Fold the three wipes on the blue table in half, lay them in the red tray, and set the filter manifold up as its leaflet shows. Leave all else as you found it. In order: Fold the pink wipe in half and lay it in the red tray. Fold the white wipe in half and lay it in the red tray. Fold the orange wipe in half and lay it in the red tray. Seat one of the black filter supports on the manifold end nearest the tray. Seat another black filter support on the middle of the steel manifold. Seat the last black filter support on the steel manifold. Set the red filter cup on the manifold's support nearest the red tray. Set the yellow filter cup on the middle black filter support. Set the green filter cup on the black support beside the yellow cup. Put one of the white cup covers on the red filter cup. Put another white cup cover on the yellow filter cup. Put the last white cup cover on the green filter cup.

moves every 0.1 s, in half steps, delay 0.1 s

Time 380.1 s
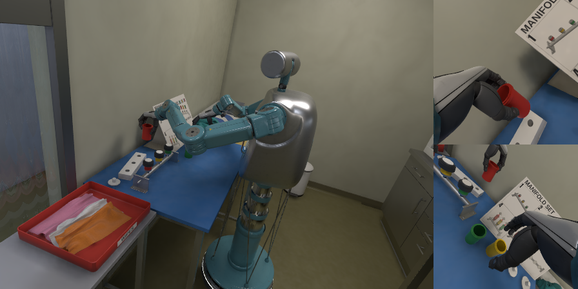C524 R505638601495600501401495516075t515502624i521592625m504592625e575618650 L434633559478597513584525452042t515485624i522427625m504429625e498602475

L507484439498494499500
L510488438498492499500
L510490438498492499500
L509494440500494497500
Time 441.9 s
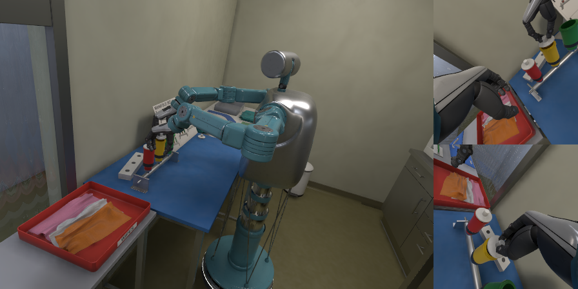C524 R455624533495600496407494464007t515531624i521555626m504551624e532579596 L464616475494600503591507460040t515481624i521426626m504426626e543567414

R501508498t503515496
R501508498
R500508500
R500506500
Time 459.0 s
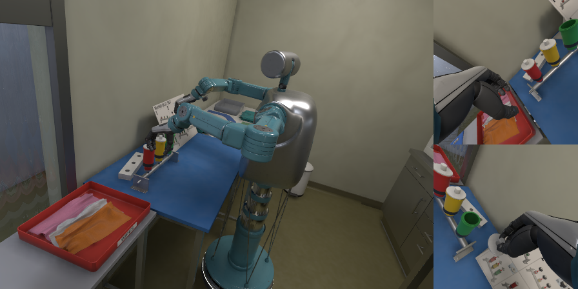C524 R472617577495600499400495494004t515536624i521561626m504549623e542575637 L464616475494600503591507460040t515481624i521426626m504426626e543567414

R476500444500494500500
R477498447499494502500t504514495i499486495m500501501
R478502448
R480506449
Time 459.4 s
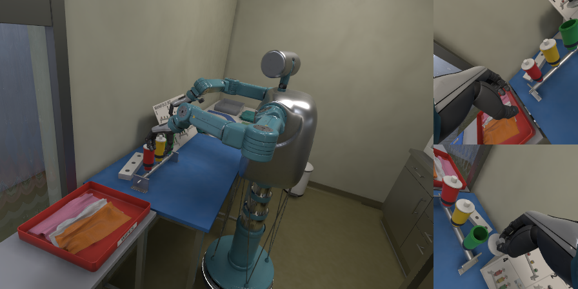C524 R467617564495600499401495489004t515536624i521561626m504550623e537574627 L464616475494600503591507460040t515481624i521426626m504426626e543567414

R483510458500498500500
R489514470
R496520482499498502500
R501526491
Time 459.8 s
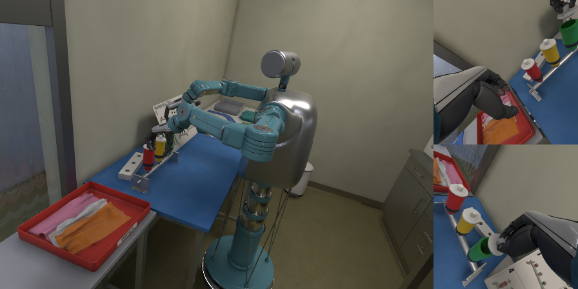C524 R464619558495600499401495488004t515536624i521561626m504550624e535576620 L464616475494600503591507459040t515481624i521426626m504426626e543567414

R502518497
hold
hold
hold
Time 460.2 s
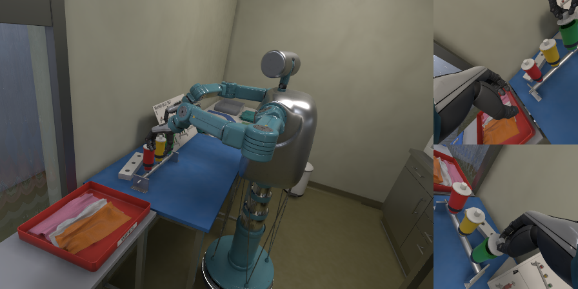C524 R465622557494600499401494488004t515536624i521561626m504550624e535577620 L464616475494600503591507460040t515481624i521426626m504426626e543567414

hold
R499502502
Rm500499500
R502504501
R503504500498500499500
R502506501
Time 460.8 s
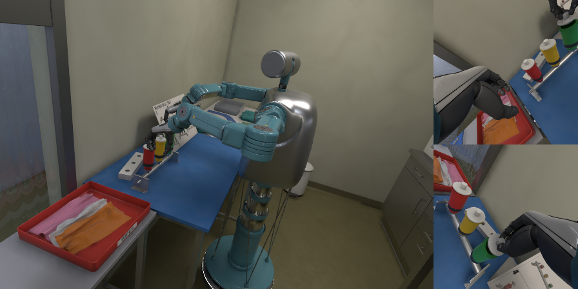C524 R465623557494600499401494488004t515536624i521561626m504549624e535578621 L464616475494600503591507460040t515481624i521426626m504426626e543567414

R500506500
R500506500
R500506500497500500500
R500506500
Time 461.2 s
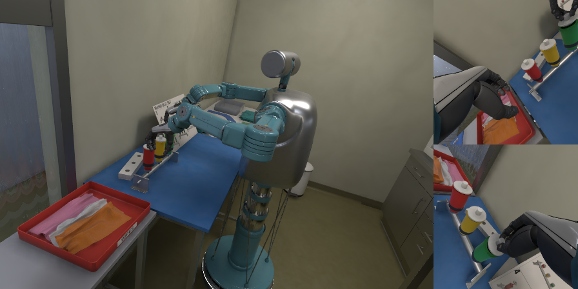C524 R465624557495600498401494488004t515536624i521561626m504549624e535579621 L464616475494600503591507460040t515481624i521426626m504426626e543567414

R500506500
R501506498
R500508500
R500508500
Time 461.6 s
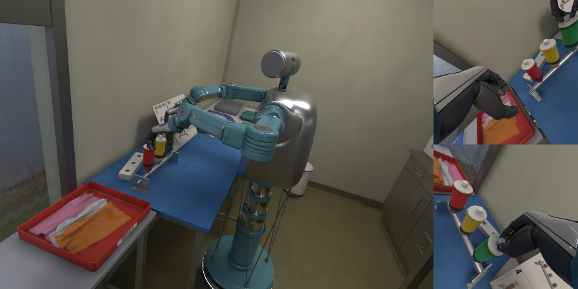C524 R465625557495600497401494488004t515536624i521561626m504549624e535580621 L464616475494600503591507460040t515481624i521426626m504426626e543567414

R500506500e498494499
R500504500
R500504500
R500506500
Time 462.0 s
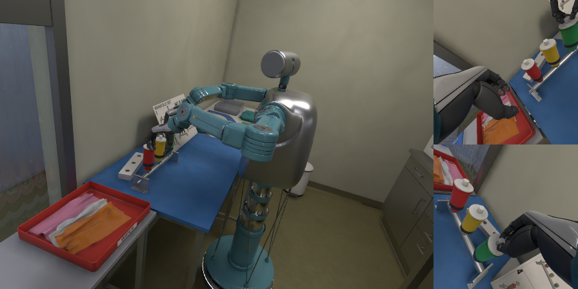C524 R465627557495600497401494488004t515536624i521561626m504549624e535579621 L464616475494600503591507459040t515481624i521426626m504426626e543567414

R500506500
R500504500
R500504500
Rt504513496m500500499
hold
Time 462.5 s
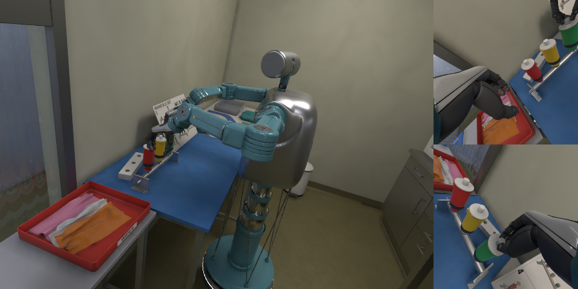C524 R465627557494600497401494488004t515536624i521561626m504549623e535580621 L464616475494600503591507459040t515481624i521426626m504426626e543567414

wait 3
Rt502507498i500493498
Rt500501500i500499500
Rt500499500i500501500m500501500
Rt500498500i500502500m500502500
Rt500498499m500503500
Rt500497500i500502500m500504501
Rt500491500i500507500m500513502
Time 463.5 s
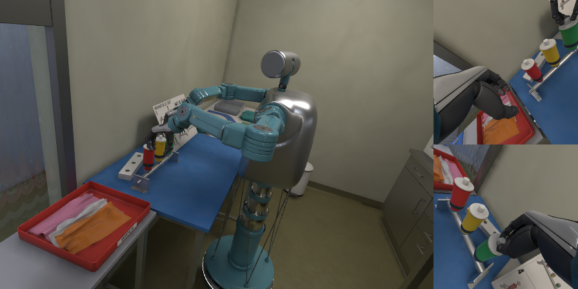C524 R465628557495600497401494488009t515534624i521563626m504552623e535580621 L464616475494600503591507459040t515481624i521426626m504426626e543567414

Rt500485500i500512499m500519502
Rt500479499i500515499m500522501
Rt500482500i500510500m500515501
Rt500490500i500504500
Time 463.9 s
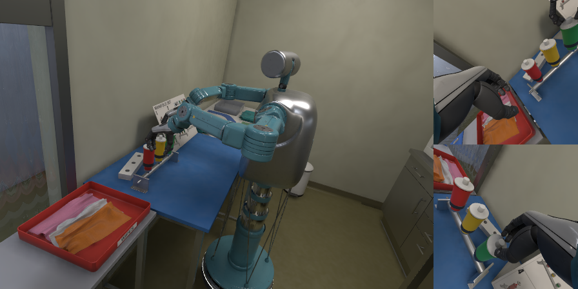C524 R465628557495600497401494488042t515517624i521576625m504573625e535580621 L464616475494600503591507459040t515481624i521426626m504426626e543567414

Rt500500501
Rt500504500m500501500
hold
Rt500503500
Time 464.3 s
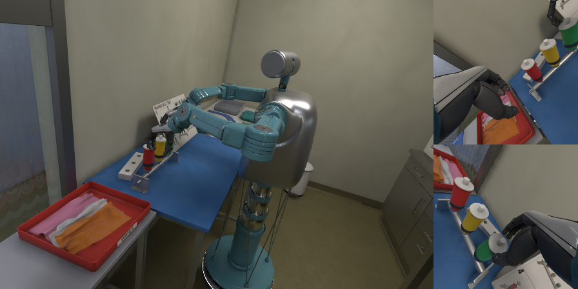C524 R465628557495600497401494488048t515515624i521578625m504577625e535580621 L464616475494600503591507459040t515481624i521426626m504426626e543567414

hold
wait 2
R500490500t500494500i500505500m500506500 Lt500505500i500495500m500495500
R500478500t500488500i500511500m500512500 Lt500510500i500489500m500489500
R502466501t500484500i500516500m500516500 Lt500515500i500485500m500484500
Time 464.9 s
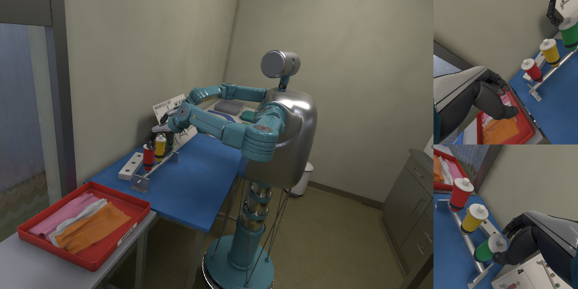C524 R465626557495600497401494488056t515511624i521583625m504583625e535579621 L464616475494600503591507459048t515485625i522421626m504422626e543567414

R502462501t500482500i500518500m500518500 Lt500517500i500483500m500483500
R502462504t500482499i500515500m500518500 Lt500518500i500482500m500482500
R506466509503502500500i500511498 Lt500517498i499486499m500483499
R514470518503504500500i500506499 Li500490498
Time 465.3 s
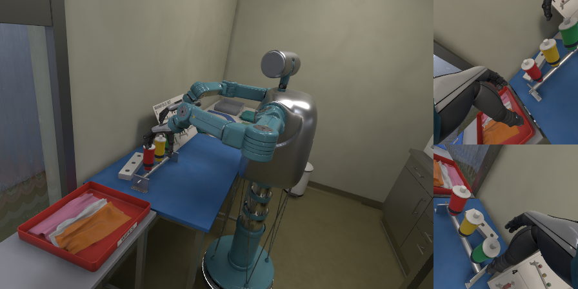C524 R465618558495600498401494488096t515490624i521603625m504604626e535575622 L464616475494600503591507459092t515506625i521398626m504400626e543567414

R525474527500506500500
R538482540500508500500t500499500
R548486546503508500500 Lt500501500
R552488547503508500500e523486551
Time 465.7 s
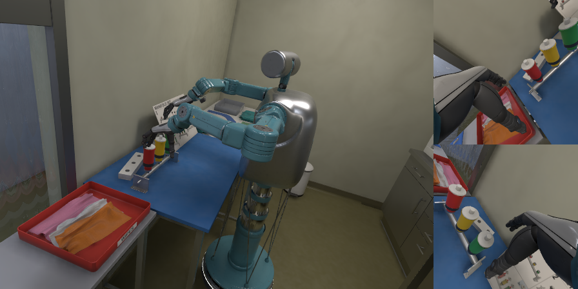C524 R473614565494600499400494493096t515488623i521606624m504606626e538573631 L464616475494600503591507459096t515512623i521398625m504394625e543567414

R551492546501508498500e526486550
R550498543501508498500
R549500542501508498500
R549502542500508500500 Li500497499
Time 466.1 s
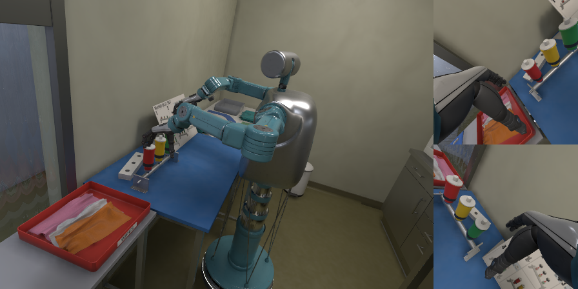C524 R483613575494600500400494499096t515488623i521606624m504606626e544572641 L464616475494600503591507459096t515512623i521397625m504394625e543567414

R547502541500508500500
R547502541500508500500
R547502538500506500500
R545502537500506500500
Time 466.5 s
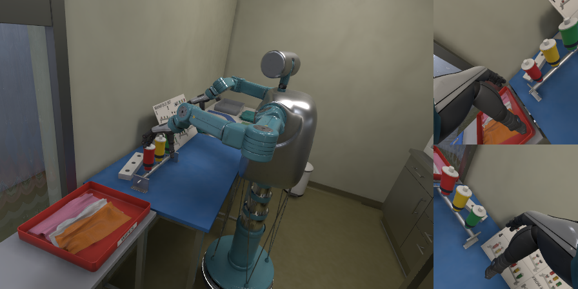C524 R495613584493600500400493505096t515488623i521606624m504606626e551573650 L464616475494600503591507459096t515512623i521396625m504394625e543567414

R543502536501506498500
R540504533501506498500e531492529
R538504530500506500500e530494526
R535504527500506500500
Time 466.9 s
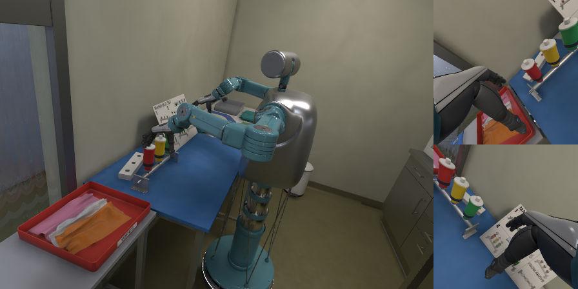C524 R503614591493600500401493509096t515488623i521606624m504606626e558572656 L464616475494600503591507459096t515512623i521396625m504394625e543567414

R531506525
R525506520500504500500
R521504515
R513502509
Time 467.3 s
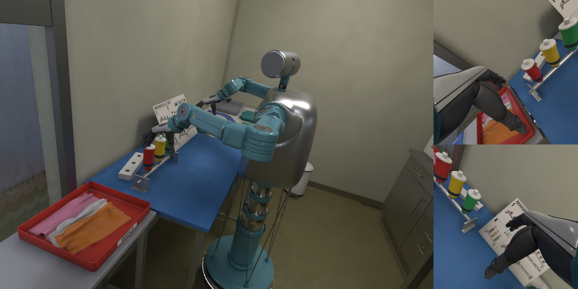C524 R508615595493600500401493511096t515488623i521606624m504606626e563573660 L464616475494600503591507459096t515512623i521396625m504394625e543567414

hold
R500500500
hold
hold
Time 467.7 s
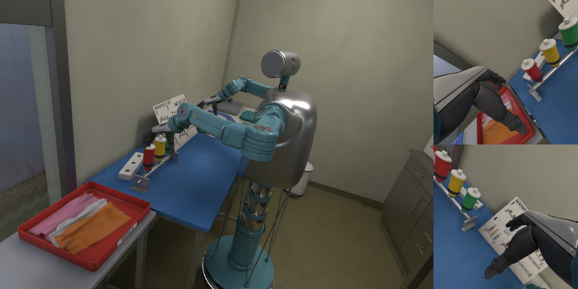C524 R508615595493600500401493511096t515488623i521606624m504606626e563573661 L464616475494600503591507459096t515512623i521396625m504394625e543567414

hold
hold
hold
hold
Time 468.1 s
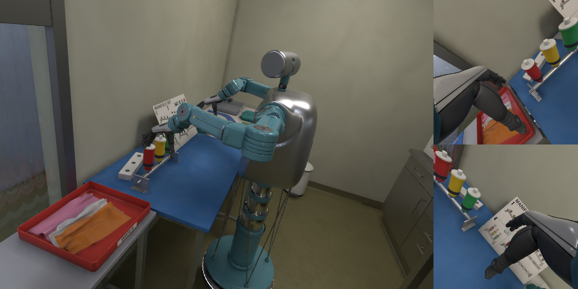C524 R508615595493600500401493511096t515488623i521606624m504606626e563573661 L464616475494600503591507459096t515512623i521396625m504394625e543567414

hold
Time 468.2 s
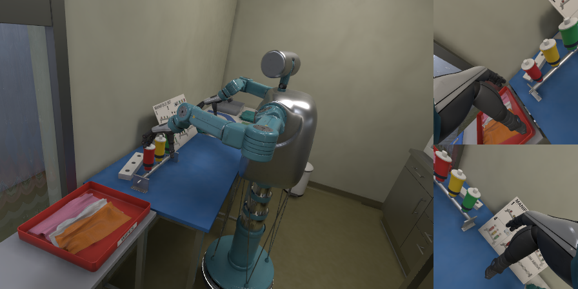C524 R508615595493600500401493511096t515488623i521606624m504606626e563573661 L464616475494600503591507459096t515512623i521396625m504394625e543567414

hold
hold
hold
hold
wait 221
done
